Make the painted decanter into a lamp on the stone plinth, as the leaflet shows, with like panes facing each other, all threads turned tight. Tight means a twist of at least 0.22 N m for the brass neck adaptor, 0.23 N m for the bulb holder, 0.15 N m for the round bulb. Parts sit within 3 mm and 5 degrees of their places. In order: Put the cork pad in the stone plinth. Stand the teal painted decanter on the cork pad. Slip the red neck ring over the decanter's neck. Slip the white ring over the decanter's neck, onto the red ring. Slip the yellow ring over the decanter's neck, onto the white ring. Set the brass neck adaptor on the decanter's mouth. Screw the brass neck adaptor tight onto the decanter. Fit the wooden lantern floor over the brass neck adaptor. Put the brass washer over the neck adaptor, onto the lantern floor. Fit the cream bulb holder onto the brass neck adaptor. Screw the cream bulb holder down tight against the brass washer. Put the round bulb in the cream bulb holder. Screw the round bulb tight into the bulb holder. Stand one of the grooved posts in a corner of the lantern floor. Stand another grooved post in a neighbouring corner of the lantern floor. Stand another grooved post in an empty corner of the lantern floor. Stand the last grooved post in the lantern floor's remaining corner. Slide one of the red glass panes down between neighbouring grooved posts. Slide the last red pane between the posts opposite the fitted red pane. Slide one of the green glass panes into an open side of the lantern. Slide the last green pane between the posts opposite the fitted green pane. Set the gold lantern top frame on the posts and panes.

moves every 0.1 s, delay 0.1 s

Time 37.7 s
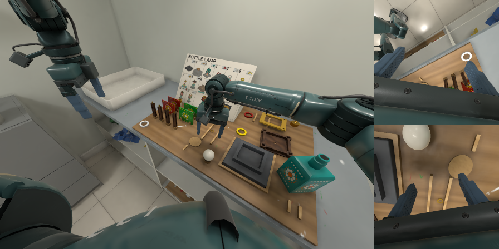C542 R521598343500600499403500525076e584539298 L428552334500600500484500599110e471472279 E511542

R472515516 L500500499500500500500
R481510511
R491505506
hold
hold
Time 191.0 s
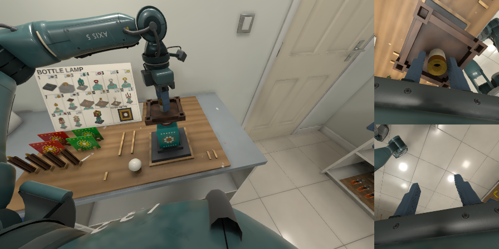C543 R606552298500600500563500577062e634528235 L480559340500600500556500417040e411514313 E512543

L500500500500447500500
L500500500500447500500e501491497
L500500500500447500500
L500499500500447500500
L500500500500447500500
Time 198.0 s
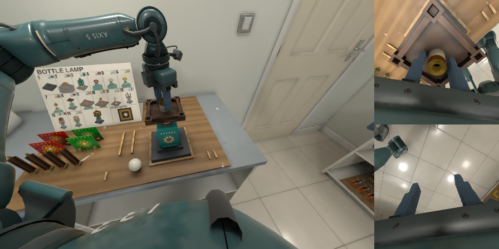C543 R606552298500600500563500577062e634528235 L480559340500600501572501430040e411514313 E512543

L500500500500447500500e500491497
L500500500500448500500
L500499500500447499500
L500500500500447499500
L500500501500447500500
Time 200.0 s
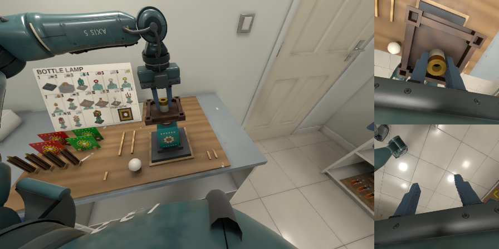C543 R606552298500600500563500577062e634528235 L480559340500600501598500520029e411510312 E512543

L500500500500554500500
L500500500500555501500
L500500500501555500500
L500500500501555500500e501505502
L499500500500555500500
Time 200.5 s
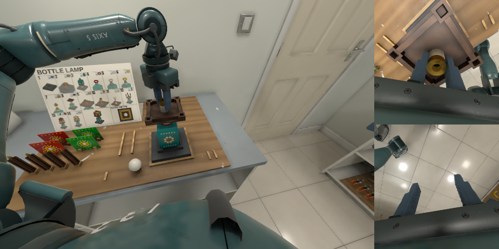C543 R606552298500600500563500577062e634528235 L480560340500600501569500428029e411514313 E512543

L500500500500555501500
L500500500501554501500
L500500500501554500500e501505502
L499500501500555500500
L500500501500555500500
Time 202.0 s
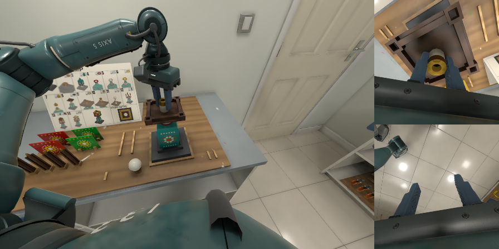C543 R606552298500600500563500577062e634528235 L480560340499600500415499552029e412523316 E512543

L500500500500513500500
hold
hold
L500500500501501500513
hold
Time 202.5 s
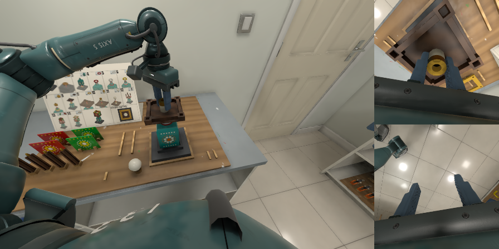C543 R606552298500600500563500577062e634528235 L480560340499600501423499564029e412523316 E512543

L499500500500501500500
hold
hold
L500494500
L500486500
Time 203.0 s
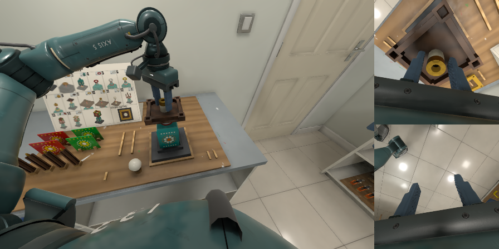C543 R606552298500600500563500577062e634528235 L480559340499600501424499565042e412523316 E512543

L501477500e503482497
L501472500e504474495
L500475500
L500484500
L500493500499500499500
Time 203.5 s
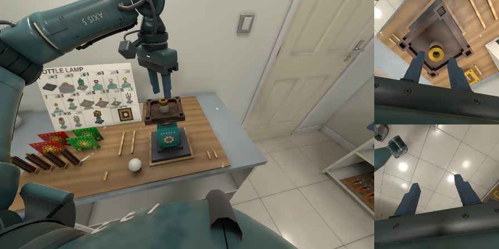C543 R606552298500600500563500577062e634528235 L480548340499600501424499565042e413515315 E512543

hold
hold
hold
R500498500 L500498500
R500491500e500491500 L500492500e500490500
R500483500e500482499 L500483500e500481500
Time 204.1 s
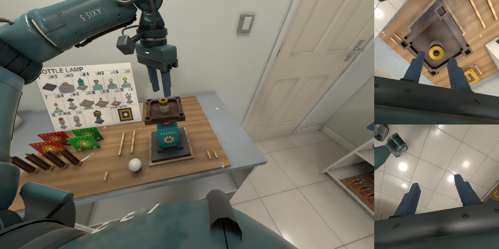C543 R606552298500600500563500577062e634528235 L480546340500600500424500565042e413515314 E512543

R500477500e500476500 L500476500e500476500
R500473500e500476501 L500473500e501476500
R500472500e499476502 L500473500e501475500
R500476500e500477501 L500476500e501477500
R500479500e500478500 L500478500e500478500
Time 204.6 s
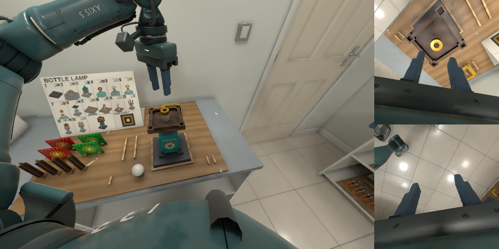C543 R606550298500600500563500577062e634528235 L480545340500600500424500565042e414514314 E512543

R500478500e500478500 L500478500e500478500
R500480500e500478499 L500480500e500479500
R500487500e501482498 L500487500e499483500
hold
hold
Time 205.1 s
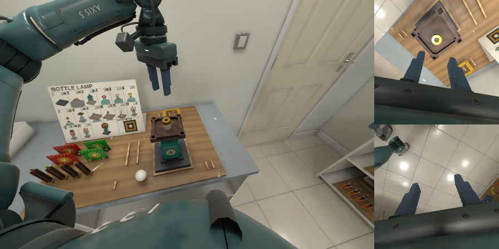C543 R606551298500600500563500577062e634528235 L480546340500600500424500565042e413514314 E512543

hold
hold
hold
B500500502
B500500511
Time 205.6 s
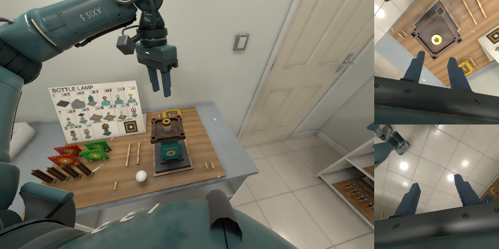C543 R606552298500600500563500577062e634528235 L480546340500600500424500565042e413514314 E512543

B500500526
B500500542
B501500555
B501500565
B501500570
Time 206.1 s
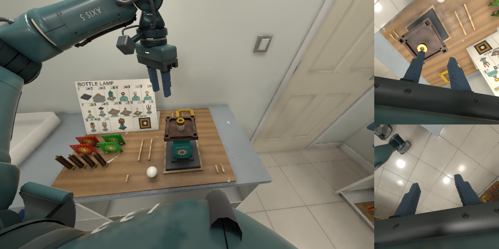C543 R606552298500600500563500577062e634528231 L480546340500600500424500565042e415514316 E512543

B500500571
B500500567
B500500560
B500500548
B500500534
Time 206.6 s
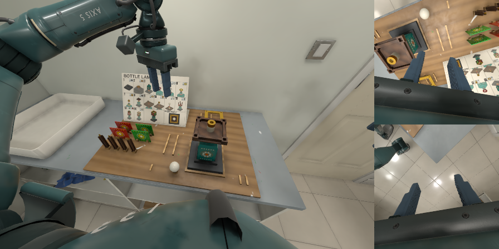C543 R606552298500600500563500577062e634528232 L480546340500600500424500565042e415514316 E512543

B501500518
hold
hold
hold
hold
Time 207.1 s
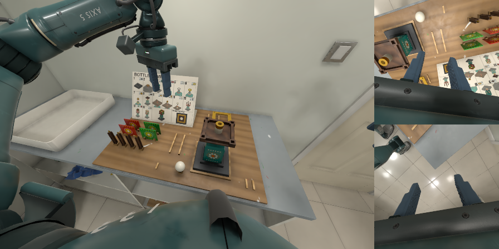C543 R606552298500600500563500577062e634528235 L480546340500600500424500565042e413514314 E512543

hold
hold
L501508498500491500519
L503516495500480500500
L504526493500468500500
L506532492500460500500
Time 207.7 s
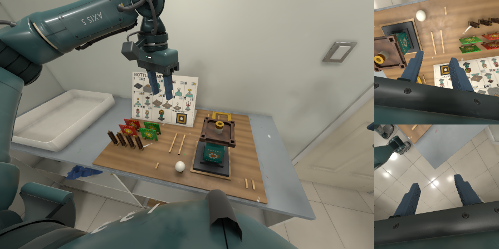C543 R606552298500600500563500577062e634528235 L481550339500600500415500553052e413515315 E512543

L506536490499456500500
L506537490499454500500e498507501
L506537490500453500500e499506501
L507536490500453500500e500508502
L507537490500454500500e501509503
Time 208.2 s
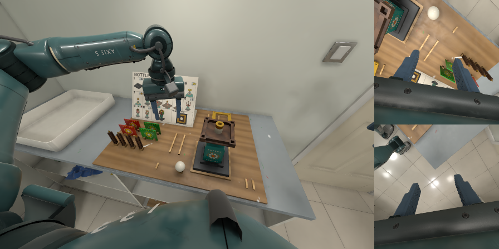C543 R606552298500600500563500577062e634528235 L484569335499600500403500476061e412520315 E512543

L506537490500454500500
L506537489500453500500
L507537490500452500500
L507537490500453500500
L507537490500453499500
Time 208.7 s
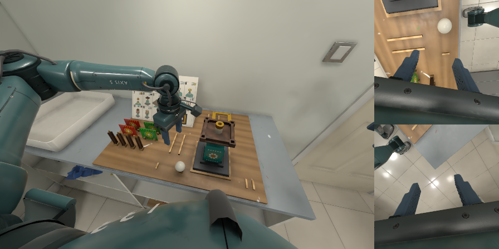C543 R606552298500600500563500577062e634528235 L487589329499600500454500411061e414526318 E512543

L506537490500453499500e506514504
L506537490500453500500e510514505
L507535490500455500500e510516505
L506533491500458500500e508518505
L504526493500467500500e508514503
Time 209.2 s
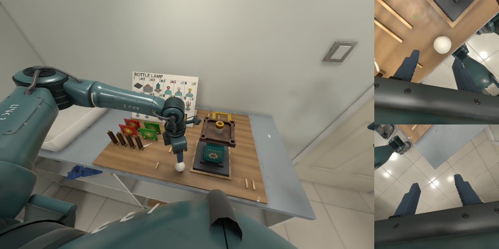C543 R606551298500600500563500577062e634528235 L491608324500600500538500407061e418534320 E512543

L503518495500477500500e503512501
Re500500500 L502508498500488500500e502506501
hold
hold
L500499500
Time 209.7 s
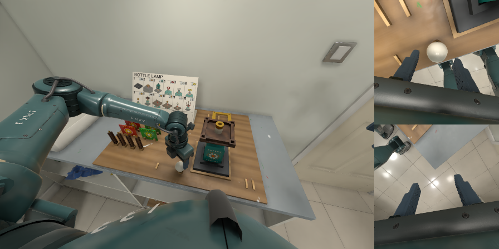C543 R606552298500600500563500577062e634528235 L492617322500600500568500427061e421539321 E512543

L499502500
L500510499
L500518499
L500527499
L500532499
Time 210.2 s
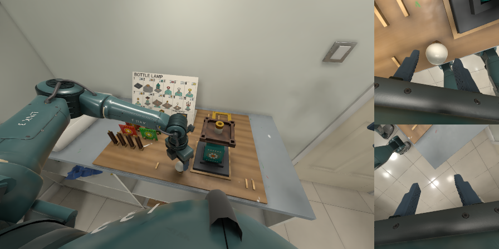C543 R606552298500600500563500577062e634528235 L492621321500600500568500427061e421541321 E512543

L500528500
L500520500
L500512500
L500506500
L500502500
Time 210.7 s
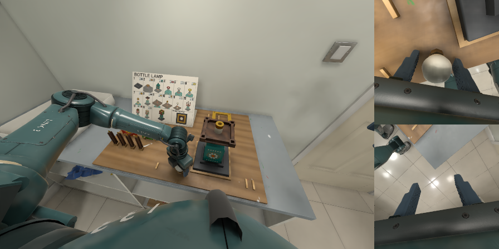C543 R606552298500600500563500577062e634528235 L492633321500600500568500426061e423548321 E512543

hold
hold
L500500500500500500460
L500500500500500500460
L500500500500500500460
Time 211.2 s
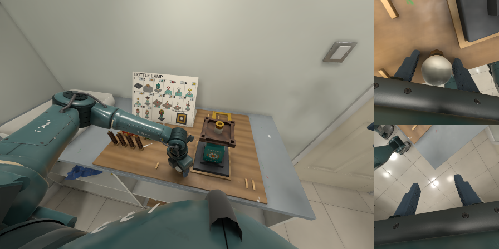C543 R606552298500600500563500577062e634528235 L492634321500600500568500427056e423549321 E512543

L500500500500500500460
L500500500500500500490
L500500500500500500490
L500500500500500500490
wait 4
L500489500
L500477500
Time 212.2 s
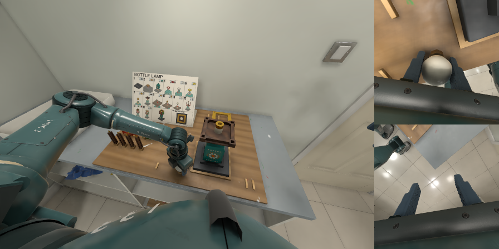C543 R606552298500600500563500577062e634528235 L492633321500600500568500427043e423549321 E512543

L501468501e495480501
L502464501499497500500e497478501
L505458502499489500500
L507453502500480500500
L509448503500475500500
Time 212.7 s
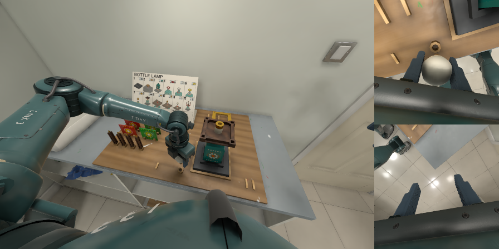C543 R606552298500600500563500577062e634528235 L494614322500600500576500435043e421539321 E512543

L510447504500474500500
L511447504499474501500
L511449504499475501500e511473500
L513455504500478500500e510473499
L514466504500480500500
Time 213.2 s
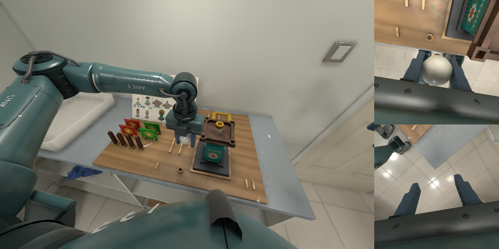C543 R606552298500600500563500577062e634528235 L499586324500600500597500476043e424526321 E512543

L513478504499477500500
L511486504500472500500
L512491504500466500500
L513492504500463500500
L513494505500466500500
